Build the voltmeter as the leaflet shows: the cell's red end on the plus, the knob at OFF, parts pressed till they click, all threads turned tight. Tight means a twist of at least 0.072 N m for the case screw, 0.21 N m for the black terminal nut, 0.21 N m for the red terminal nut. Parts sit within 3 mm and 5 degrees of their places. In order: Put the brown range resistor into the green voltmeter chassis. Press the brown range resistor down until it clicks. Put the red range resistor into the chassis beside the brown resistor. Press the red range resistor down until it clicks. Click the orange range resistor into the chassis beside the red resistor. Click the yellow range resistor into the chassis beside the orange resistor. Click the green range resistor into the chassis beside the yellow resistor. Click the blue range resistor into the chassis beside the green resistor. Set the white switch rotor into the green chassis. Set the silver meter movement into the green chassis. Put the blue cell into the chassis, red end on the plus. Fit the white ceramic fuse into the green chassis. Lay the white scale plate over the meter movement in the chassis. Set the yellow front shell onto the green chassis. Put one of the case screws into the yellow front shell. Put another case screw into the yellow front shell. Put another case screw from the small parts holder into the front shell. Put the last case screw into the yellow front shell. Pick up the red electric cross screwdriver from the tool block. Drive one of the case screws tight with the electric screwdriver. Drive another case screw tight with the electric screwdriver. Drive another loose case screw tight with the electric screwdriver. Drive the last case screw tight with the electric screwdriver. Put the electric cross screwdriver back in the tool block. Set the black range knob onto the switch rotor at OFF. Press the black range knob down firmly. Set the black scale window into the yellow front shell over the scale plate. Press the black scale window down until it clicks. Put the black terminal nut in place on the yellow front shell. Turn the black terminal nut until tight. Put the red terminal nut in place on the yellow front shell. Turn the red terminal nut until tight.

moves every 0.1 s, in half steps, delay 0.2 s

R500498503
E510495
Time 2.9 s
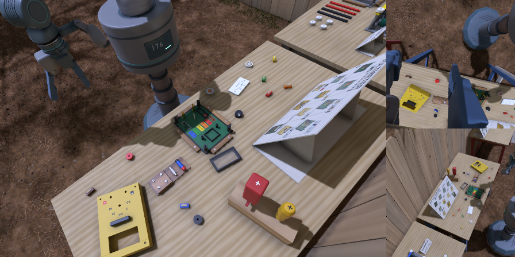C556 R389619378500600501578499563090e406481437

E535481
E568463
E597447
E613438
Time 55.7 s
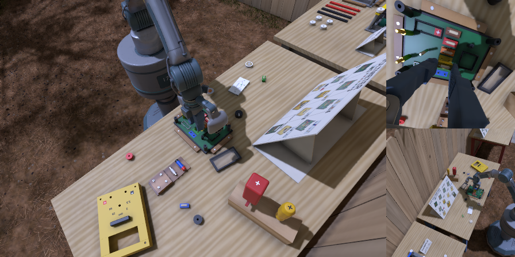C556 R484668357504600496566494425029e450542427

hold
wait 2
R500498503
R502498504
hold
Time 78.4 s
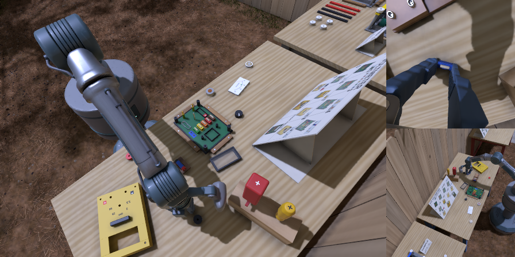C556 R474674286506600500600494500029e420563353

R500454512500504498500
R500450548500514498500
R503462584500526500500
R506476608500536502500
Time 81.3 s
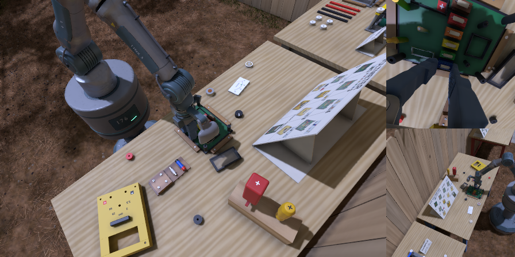C556 R476670351503600495565494424029e420536389

R499518502
R497518500
hold
hold
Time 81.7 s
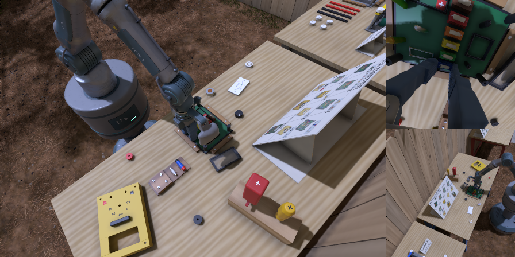C556 R476672351504600495565494425029e421536389

R497508500
R497500500
R497498500
R497498500498500499510
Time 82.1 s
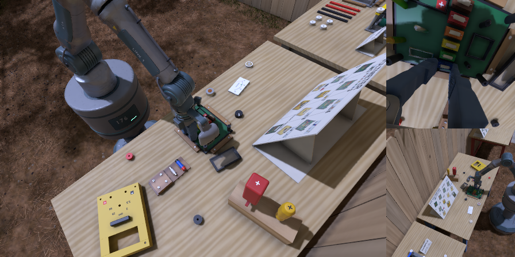C556 R476672351503600495565494424029e421536389

R499498502500500500506
hold
R495502503
hold
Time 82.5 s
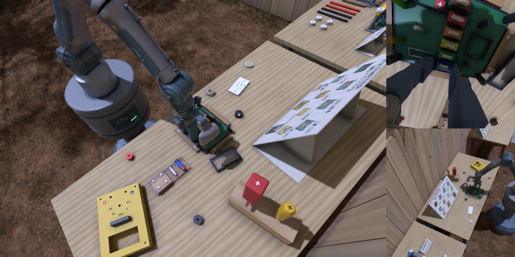C556 R476671351503600496565495424035e421536389

hold
R497498500
R498496499
R498488499
R500476500
R499458502
R503444508498498499500
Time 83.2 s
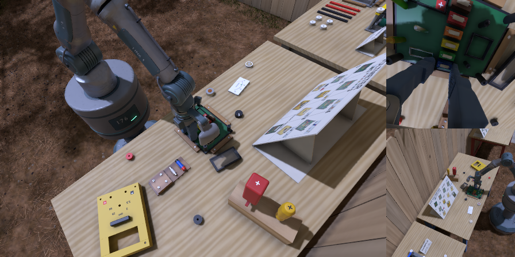C556 R476670351503600495565494424035e419535390

R524442537498486499500
R547450570500474500500
R564470593500466500500
R569488602500458500500
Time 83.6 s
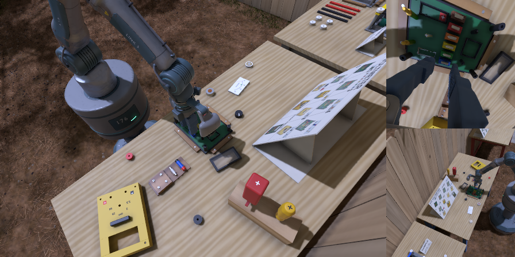C556 R480659356504600495571493429035e416531397

R572498606500454500500
R574498607502452499500
R570498607502448499500
R570498607501446497512
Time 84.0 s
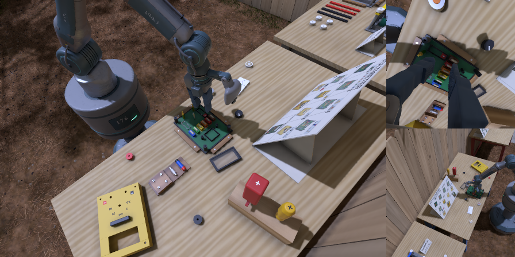C556 R498657381505600496591493459035e423533406

R571498607503446497500
R571498607503446497500
R573498606502446498500
R571498607502446498500
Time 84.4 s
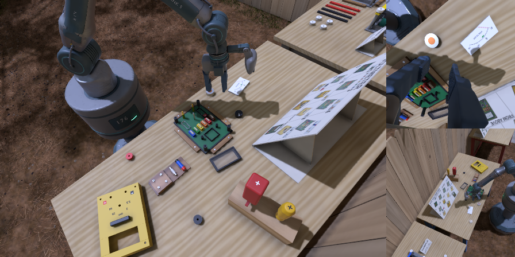C556 R512657401507600498600493494047e431537415

R571500607502448498500
R571500608502450498500
R572498607502452499500
R572500605503456497500
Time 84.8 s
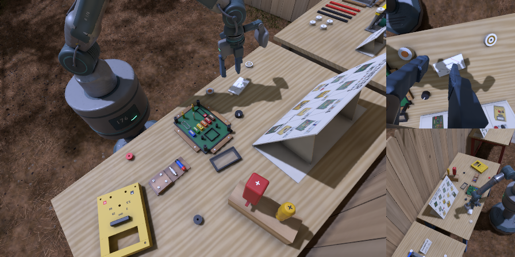C556 R528657425507600502594493533047e442546424

R566516599504462497500
R557534587502468497500
R535548555501480498500
R512550520
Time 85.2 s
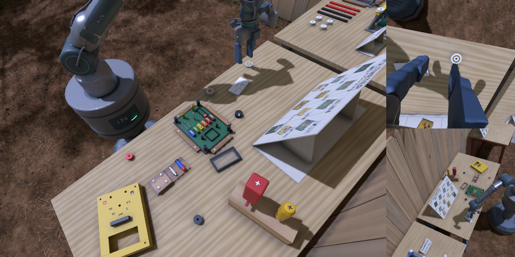C556 R543659447506600505579492561047e452560434

R502530501
R497508497
hold
hold
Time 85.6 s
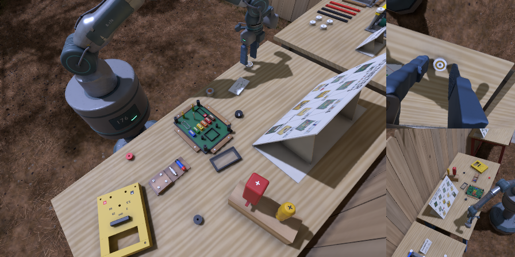C556 R546668452506600505575492565047e455565435

hold
hold
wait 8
R498510493
R498520487
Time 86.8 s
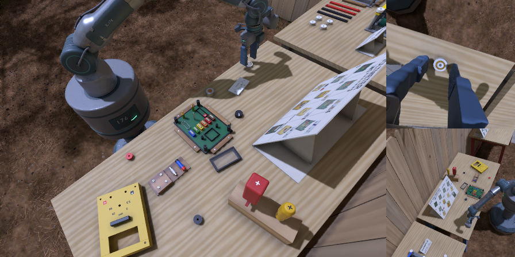C556 R546668452506600506575492565047e455565435

R498520490
R497510497
R496508502
R496510502
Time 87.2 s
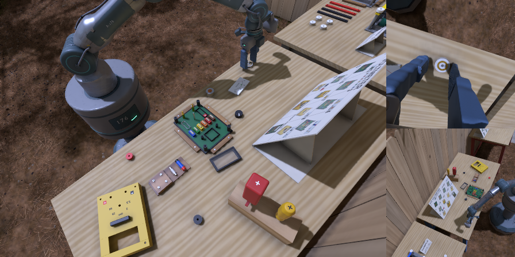C556 R546672450506600506575492565047e457566434

R497512500
R497510500
R497504500
R497502500500500500476
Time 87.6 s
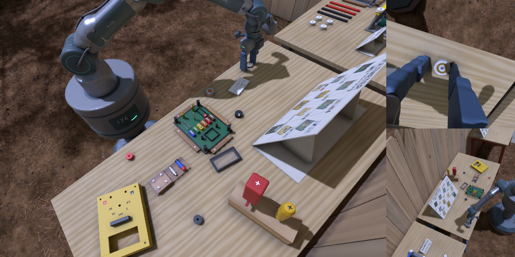C556 R546675450506600506575492565047e457567434

hold
hold
hold
hold
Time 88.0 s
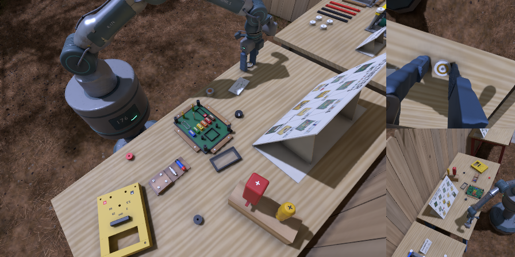C556 R546675450506600505575492565031e457568435

hold
hold
R499500502500500497490
hold
hold
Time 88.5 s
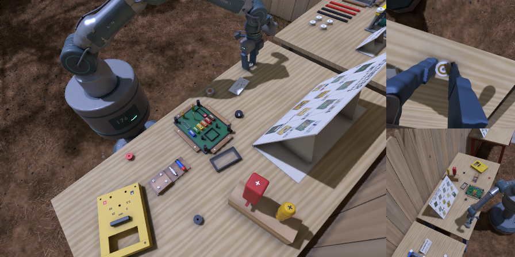C556 R546675450506600506575491565030e457568434

hold
hold
R497500500500500500500
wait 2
R486486488
R473472474
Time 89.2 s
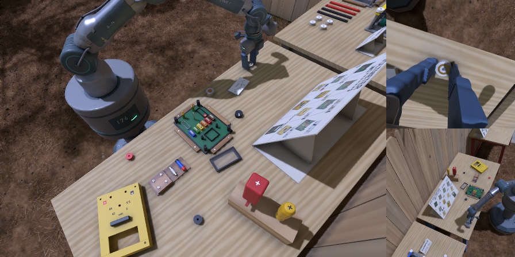C556 R546675450507600506575491565030e457567434

R451466447
R431472424
R421476411
R418476408
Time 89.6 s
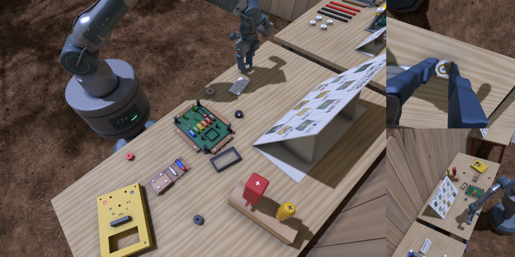C556 R534669436508600506575490565030e450556429

R418478408
R418478408
R417478407
R417478407
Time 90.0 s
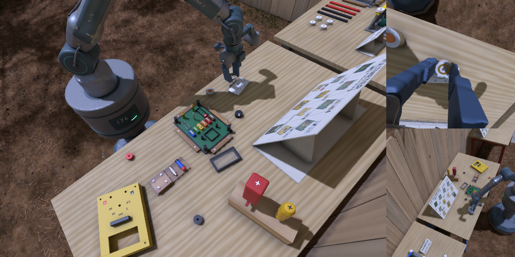C556 R519665419508599506575490565030e438543419

R417478407
R418478408
R418478408
R417480407
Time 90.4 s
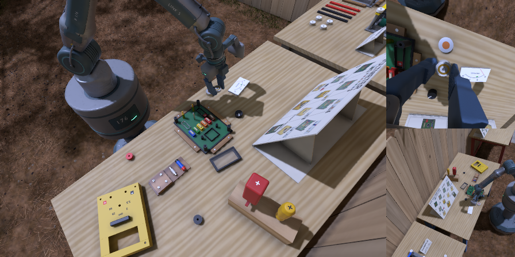C556 R501661398508599507575490565030e426534410

R421480408
R427484416
R446500440497500503500
R468516464
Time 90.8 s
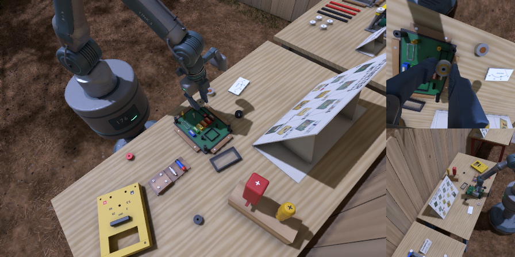C556 R485658379508599507575490565030e415529403

R487514484
hold
R497498500
hold
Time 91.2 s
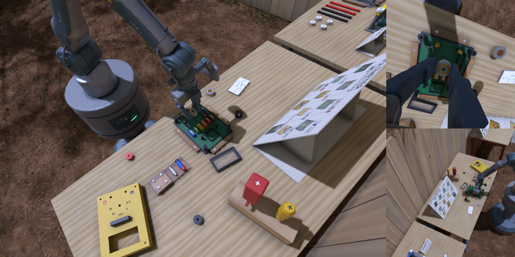C556 R481660374506600506575491565030e415529400

hold
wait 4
R500498503501500498500
R500500506503500497500
R497504503
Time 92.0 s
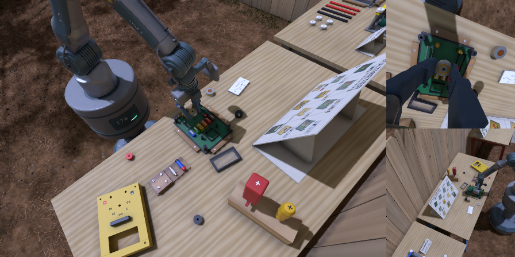C556 R481660375507600506575491565030e415529400

R497508500
R500512500
R499514502
R497508500
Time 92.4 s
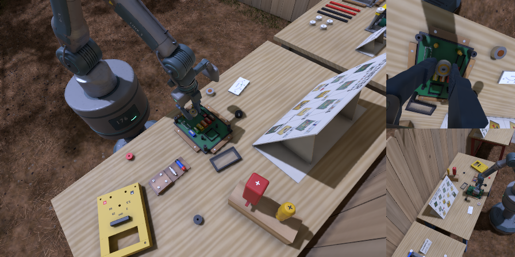C556 R481663375508599507575490565030e416530400

hold
hold
hold
R497512500
R497526500
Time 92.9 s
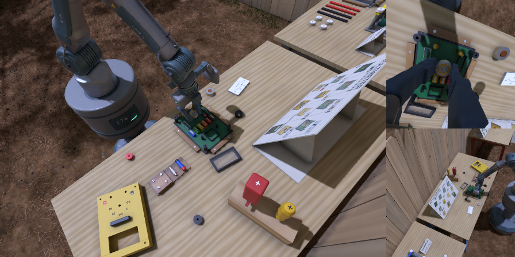C556 R481664375508599507575490565030e417531399

R499532502
R499528502
R497520500
R497510500
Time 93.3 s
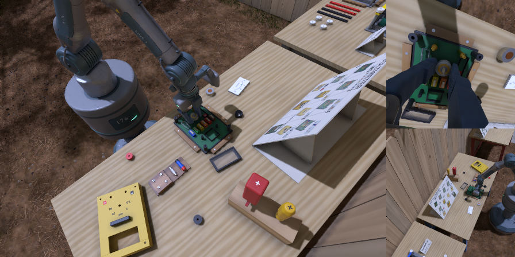C556 R481671375507599507575490565030e421533397

R497506500
R497508500
hold
hold
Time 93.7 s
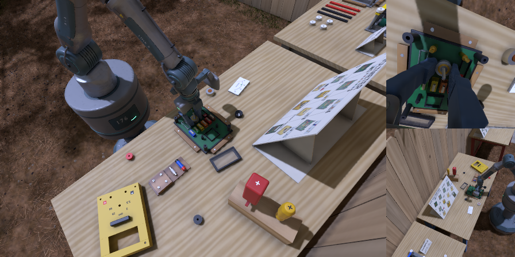C556 R481672375507600507575490565030e422534397

R497504500
R497500500
hold
R497500500498500499510
R497500500500500500508
hold
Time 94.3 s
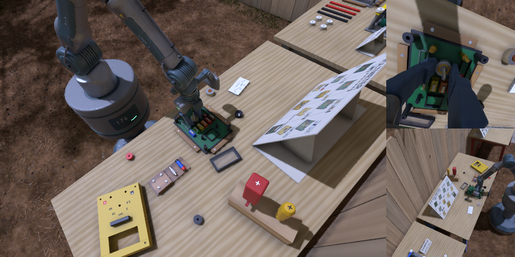C556 R481672375507600506575490565031e422534397

hold
hold
hold
R499498502
R500496503
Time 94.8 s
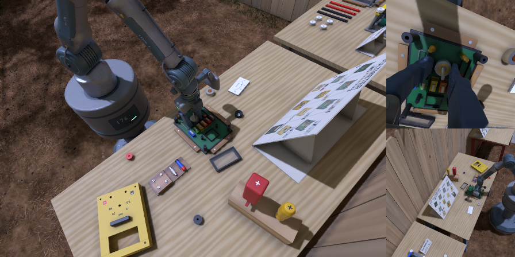C556 R481672375507600507575491565038e422534397

R500488503
R499478502
R497460500
R499446502500502497500
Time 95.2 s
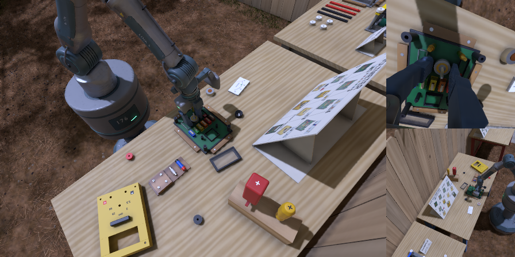C556 R481670375507600507575490565038e421533398

R507426514501516498500
R515416529501534498500
R526438545501556498500
R530472556501574498500
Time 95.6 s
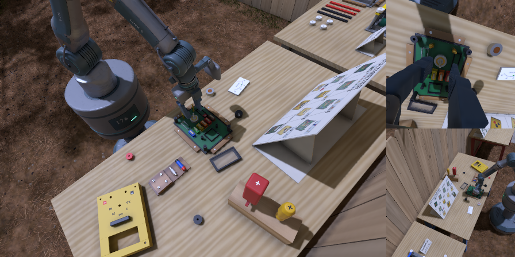C556 R483655378509599506583489555038e412527403

R533492556501582498500
R530496551501582496511
R527496550503580496500
R526498550502578498500
